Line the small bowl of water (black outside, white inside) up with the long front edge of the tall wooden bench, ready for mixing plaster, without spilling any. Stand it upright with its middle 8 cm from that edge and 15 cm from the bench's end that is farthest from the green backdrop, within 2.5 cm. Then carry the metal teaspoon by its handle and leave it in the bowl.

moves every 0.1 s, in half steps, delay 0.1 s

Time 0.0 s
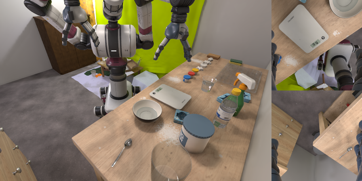C536 R434554414500600500600500504126t500425645i523574647m500574647r477574647e373518461 L540565402500600500400500496126t500576645i523426647m500426647r477426647e509508475

hold
R501510497 L501510497
R500528493503500501500e496524483 L500532493503500501500e475530476
R500548488e491544472 L501558487506500501500e446564450
R498558487504500499500e488552470 L498592468512500500500e456584429
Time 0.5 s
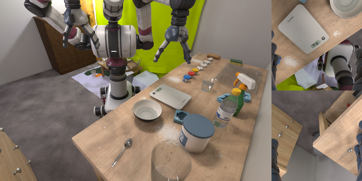C536 R434558414500600501600500504126t500425645i523574647m500574647r477574647e373520459 L540570402500600501400500496126t500576645i523426647m500426647r477426647e507510473

R499550496502500499500e483546478 L499608458514500500500e485582426
R502530511497500499500e485542484 L503600467514500500500e499572433
R501510516496500501500e487530492 L504564481510500501500e500550457
R498496511
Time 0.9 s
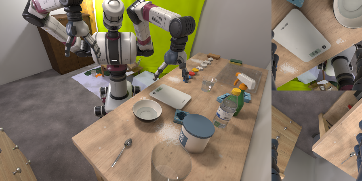C536 R434567413500600501600500505126t500425645i523574647m500574647r477574647e370530454 L540591394500599511400500496126t500576645i523426647m500426647r477426647e502527458

L500500500
R502496506500500500500
hold
hold
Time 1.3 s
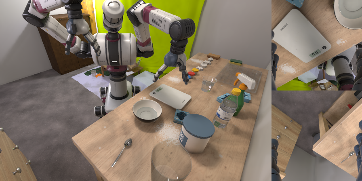C536 R434566415500600500600500504126t500425645i523574647m500574647r477574647e369531454 L540591394500599511400500496126t500576645i523426647m500426647r477426647e502529457

hold
Lt500504498i500496498m500496498r500496498
Lt500513492i500487493m500487493r500487493
Lt500521485i500478487m500478487r500478487
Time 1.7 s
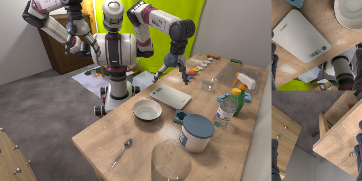C536 R434566415500600500600500504126t500425645i523574647m500574647r477574647e369531454 L540592394500599511400500496126t500577644i523424646m500424646r477424646e502529456

Lt500523482i500478486m500478486r500478486
Li500483488m500483488r500483488
hold
hold
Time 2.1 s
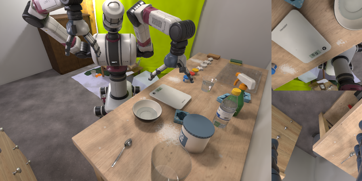C536 R434566415500600500600500504126t500425645i523574647m500574647r477574647e369531454 L540592394499599512400500496126t500599628i523400631m500400631r477400631e502529456

hold
hold
L498504501t500501499
L498516501504502499500e508500497
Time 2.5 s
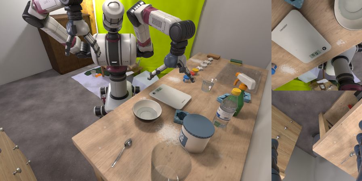C536 R434566414500600500600500504126t500425645i523574647m500574647r477574647e369531454 L540592394499599512400500496126t500602625i523398629m500398629r477398629e502530456

L497530502510506501500e519502492
L494546502514508500500e529502490
L488556503517512501500e537502488
L482562502517516501500e545504485
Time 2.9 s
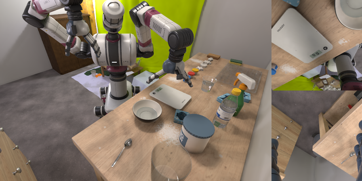C536 R434566414500600500600500504126t500425645i523574647m500574647r477574647e369532454 L539599394500598519400500500126t500602625i523398629m500398629r477398629e505530455

L477564501516522502500e554506484
L468566495513526501500e561508484
L462556489507530503500e565508486
L456544484499530503500e568510487
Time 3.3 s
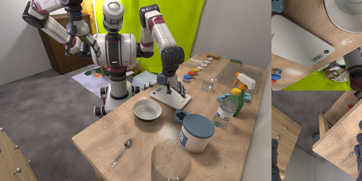C536 R434566414500600500600500504126t500425645i523574647m500574647r477574647e369532454 L534613394504595530401499517126t500602625i523398629m500398629r477398629e516531451

L450532475493530504500e566512491
L448520467486530507500e565512493
L446504461479528509500e563512497
L449490462478524510500e560512501
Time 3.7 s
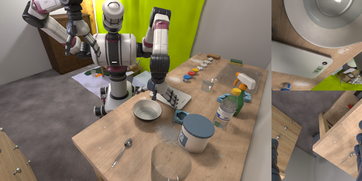C536 R434566414500600500600500504126t500425645i523574647m500574647r477574647e369532454 L524619388506597522408497538126t500602625i523398629m500398629r477398629e529534449

L454480463475518509500e553512501
L463476465478514510500e543510503
L471476471479510509500e535508503
L480480480486506507500e527506504
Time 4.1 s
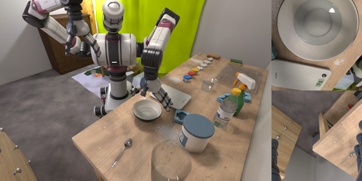C536 R434566414500600500600500504126t500425645i523574647m500574647r477574647e369532454 L514614381502600506414499550126t500602625i523398629m500398629r477398629e539536449

L488488489491504504500e516504502
hold
hold
hold
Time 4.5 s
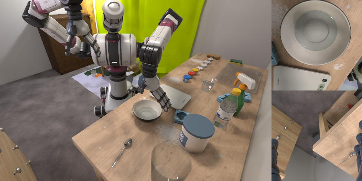C536 R434566414500600500600500504126t500425645i523574647m500574647r477574647e369532454 L512612378500600500415500552126t500602625i523398629m500398629r477398629e543537450

Lt500499500i500501500m500501500r500501500
L502508499t500495504i500506503m500506503r500506503
L503518498
L504532495t500497504i500506503m500506503r500506503
L506544494501500502500t500497503i500504502m500504502r500504502
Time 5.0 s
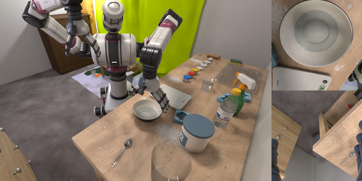C536 R434566414500600500600500504126t500425645i523574647m500574647r477574647e369532454 L513615378500600500415500552126t500599628i523405633m500405633r477405633e543537449

L505550497t500497503
L503548498
L500536500t500497502i500503502m500503502r500503502
L498524501t500498502i500501500m500501500r500501500
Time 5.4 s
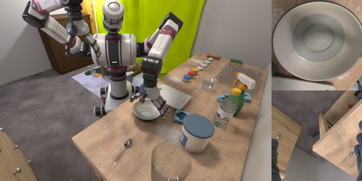C536 R434566414500600500600500504126t500425645i523574647m500574647r477574647e369532454 L513624377499600501415499552126t500596631i523408634m500408634r477408634e544541446

L500512500t500498501i500502501m500502501r500502501
Lt500494504i500503502m500503502r500503502
Lt500499502i500499500m500499500r500499500
Lt500499501i500500501m500500501r500500501
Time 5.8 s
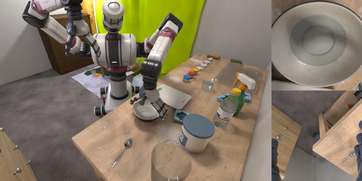C536 R434566414500600500600500504126t500425645i523574647m500574647r477574647e369532454 L513627377500600501415499552126t500592633i523411636m500411636r477411636e544542445

Lt500501500i500498499m500498499r500498499
Lt500494505i500505504m500505504r500505504
Lt500495504i500506504m500506504r500506504
Lt500493505i500506504m500506504r500506504
Lt500491506i500506504m500506504r500506504
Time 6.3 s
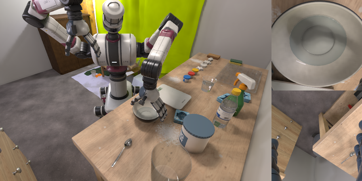C536 R434566414500600500600500504126t500425645i523574647m500574647r477574647e369532454 L513627377499600501415499552126t500589637i523413639m500413639r477413639e544541445

Lt500496502
Lt500499500i500504503m500504503r500504503
Li500505503m500505503r500505503
Li500505503m500505503r500505503
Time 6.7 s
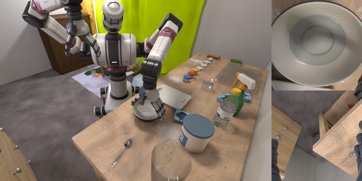C536 R434566414500600500600500504126t500425645i523574647m500574647r477574647e369532454 L513627377499600501415499552126t500586638i523418642m500418642r477418642e544541446

Lt500501500i500506503m500501500r500506503
Li500505503m500499500r500505503
Li500505502r500500499
Lt500492504i500502501m500504502r500503501
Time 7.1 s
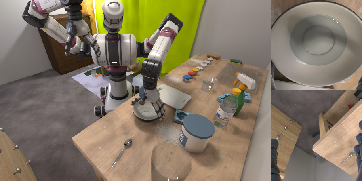C536 R434566414500600500600500504126t500425645i523574647m500574647r477574647e369532454 L514627377500600500415499552126t500589637i523423645m500418643r477422645e544541446

Lt500481508i500507502m500511504r500509503
Lt500471511i500514505m500517506r500516506
L500498500t500470511i500517505m500517506r500518506
L500492500t500471510
L500482500
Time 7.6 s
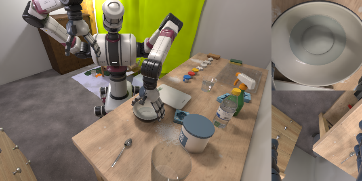C536 R434566414500600500600500504126t500425645i523574647m500574647r477574647e369532454 L513626377499600501415499552126t500585639i523426646m500421644r477424645e544541446

L500468500i500514504r500516505
L500464500e503492508
L498470501e506496506
L500482500e505498504
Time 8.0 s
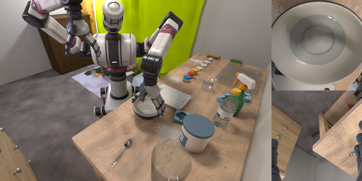C536 R434566415500600500600500504126t500425645i523574647m500574647r477574647e369532454 L513621377500600500415499552126t500585639i523426646m500421644r477424645e544540447

Le498498501
L500496500
hold
hold
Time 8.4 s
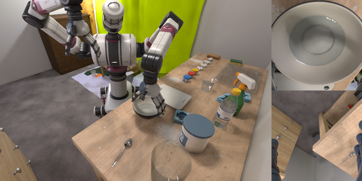C536 R434566414500600500600500504126t500425645i523574647m500574647r477574647e369532454 L513620377499600501415499552126t500585639i523426646m500421644r477424645e544540447

L496496501
L491498497
L480498494
L467496490
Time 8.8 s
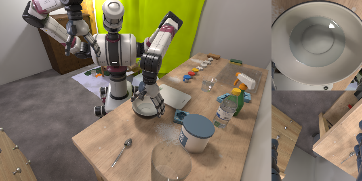C536 R434566414500600500600500504126t500425645i523574647m500574647r477574647e369532454 L512620377499600501415499552126t500585639i523426646m500421644r477424645e543540447

L449494488
L434494483
L422494479
L417494475t500472510i500514505m500516506r500517506e440520474
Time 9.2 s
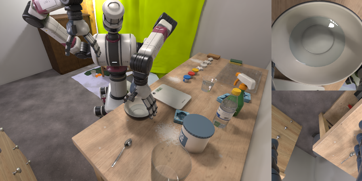C536 R434566414500600500600500504126t500425645i523574647m500574647r477574647e369532454 L501619374500600501415499552126t500585639i523426646m500421644r477424645e536541444

L413494476e435526471
L410494475e430530477
L407494475e427536476
L411496474
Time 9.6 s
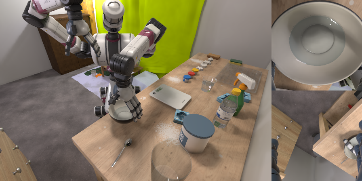C536 R434566414500600500600500504126t500425645i523574647m500574647r477574647e369531454 L482618368500600501415499552126t500585639i523426646m500421644r477424645e522546438

L421500478
L434508483
L455518489
L474528493
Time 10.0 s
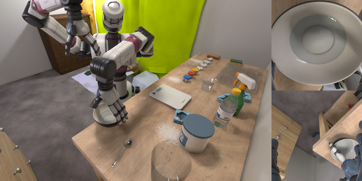C536 R434566414500600500600500504126t500425645i523574647m500574647r477574647e369531454 L467619364500600501415499552126t500585639i523426646m500422644r477425646e507555433

L488528496
L496522498
L500514500
L501508502
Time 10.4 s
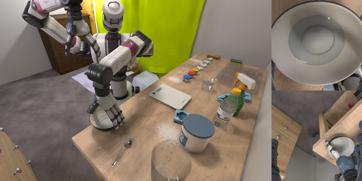C536 R434566414500600500600500504126t500425645i523574647m500574647r477574647e369531454 L464625363500600501415499552126t500585639i523426646m500422644r477425646e504560432

hold
hold
L500500500t500480508i500511503m500512504r500513504
Lt500493504i500504502m500504502r500504502
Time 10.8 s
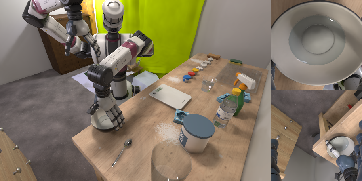C536 R434566414500600500600500504126t500425645i523574647m500574647r477574647e369531454 L465626363500600501415499552126t500585639i523426646m500422644r477424646e504560432

Lt500501500i500499500m500499500r500499500
Lt500501499i500497500m500498499r500498499
Lt500502498i500497499m500497498r500497498
Lt500503497i500497498m500496497r500496497
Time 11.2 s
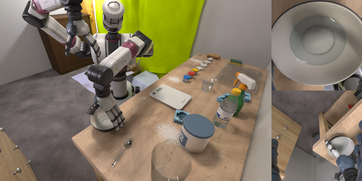C536 R434566414500600500600500504126t500425645i523574647m500574647r477574647e369531454 L465626363499600501415499552126t500588638i523423645m500419643r477422645e504560432

Lt500508493i500487490m500488491r500488491
Lt500506495i500486490m500490493r500488492
Lt500504498m500494496r500491494
Lt500501500i500495497
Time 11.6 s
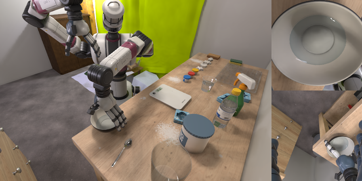C536 R434566414500600500600500504126t500425645i523574647m500574647r477574647e369531454 L465626363499600501415499552126t500593633i523411637m500410636r477411637e504560432

L500498500t500499501i500499499
L500490500
L500476500
L500456500
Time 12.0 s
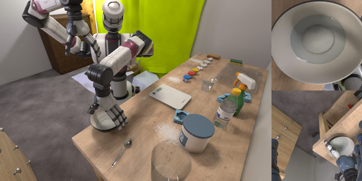C536 R434566414500600500600500504126t500425645i523574647m500574647r477574647e369531454 L465625363499600501415499552126t500593633i523409635m500409636r477409636e504560432

L500444500
L501452502
L501466502
L500484500
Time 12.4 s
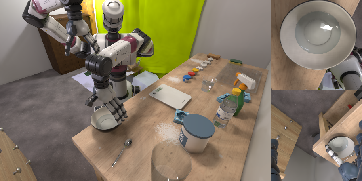C536 R434566414500600500600500504126t500425645i523574647m500574647r477574647e369531454 L465615363499600500415499552126t500593633i523409635m500409636r477409636e503557433

hold
L500500500
hold
L500498500
Lt500499501i500499500m500501500
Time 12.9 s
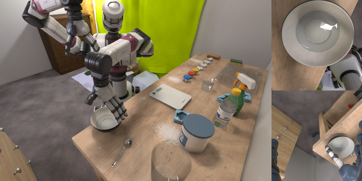C536 R434566414500600500600500504126t500425645i523574647m500574647r477574647e369531454 L465614363499600501415499552126t500593633i523409635m500409636r477409636e502557433

Lt500495504i500497499m500505503r500496498
Lt500489508i500492497m500510507r500493497
Lt500485510i500491495m500514510r500493497
Lt500486508i500496498m500513508r500492495
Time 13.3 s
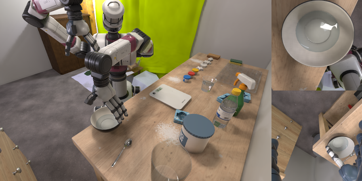C536 R434566414500600500600500504126t500425645i523574647m500574647r477574647e369531454 L465614363499600501415499552126t500589637i523404634m500413638r477405634e502557433

Li500497497
hold
Lt500498501
hold
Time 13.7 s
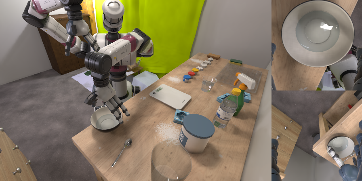C536 R434566414500600500600500504126t500425645i523574647m500574647r477574647e369531454 L465614363499600501415499552126t500576644i523399630m500426646r477398629e502557433

R499504498 L500498500
R501512497e500506500 L500496500e508496497
R501522494e497520488 L500496500e512496497
R500528493503500501500e493538471 L500498500e514496496
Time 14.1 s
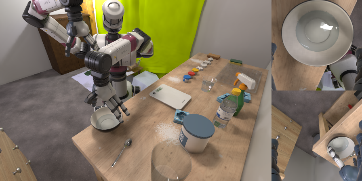C536 R434568414500600500600500504126t500425645i523574647m500574647r477574647e369532454 L465613364499600500415499552126t500576645i523398629m500426646r477398629e502557433

R499532496e488550460 Le512496497
R500536500e487562454 L499494503499500498500e514500493
R500540500e488568448 L500496500e514504493
R501540497e489570447 Le513508491
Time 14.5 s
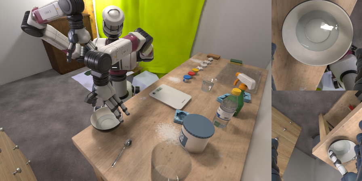C536 R434576413500600501600500504126t500425645i523574647m500574647r477574647e367542447 L465613364500600500415500552126t500576645i523398629m500426646r477398629e505557432

R498536501e491566453 Le510508493
R499534506e497564454 L501496502e510512493
R501532504e499562455 L500502500e512520490
R501526502500500500500e501554461 L501504497e521526481
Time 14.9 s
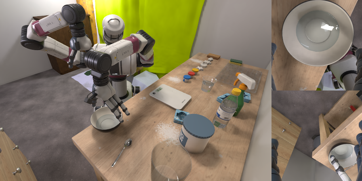C536 R434584413500600501600500504126t500425645i523574647m500574647r477574647e365556436 L465613363500600500415500552126t500576645i523398629m500426646r477398629e508559430

R499518506e501538473 L500502500e525528479
R500510507e501524483 L501498502501500502500e520522482
R501504504500500500500e501514490
R500502500
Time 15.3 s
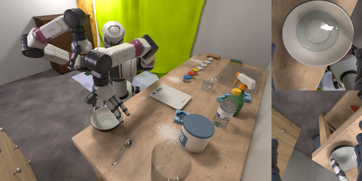C536 R434587414500600500600500504126t500425645i523574647m500574647r477574647e365565430 L465613363499600500415500552126t500576645i523398629m500426646r477398629e512564427

hold
hold
hold
hold
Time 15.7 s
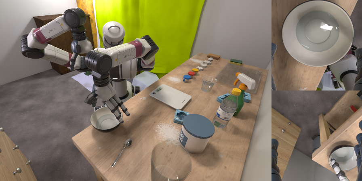C536 R434587414500600500600500504126t500425645i523574647m500574647r477574647e365565430 L465613363499600500415499552126t500576645i523398629m500426646r477398629e512564427

L505500492499500498500t500493500m500507500
L513498484496500498500t500487500m500513500
L523500473493500497500t500488500m500512500
L531500463492500498500t500490500m500511500
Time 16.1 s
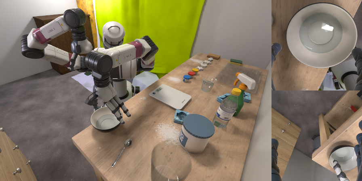C536 R434587414500600500600500504126t500425645i523574647m500574647r477574647e365565430 L466613361501600499415501552113t500567645i523398629m500436647r477398629e512565426

L535498458489498498500t500493500m500512500
L535496458489500498500t500494500m500512500
L535496458489500498500t500494500m500511500
L533498459489500498500t500493500m500512495
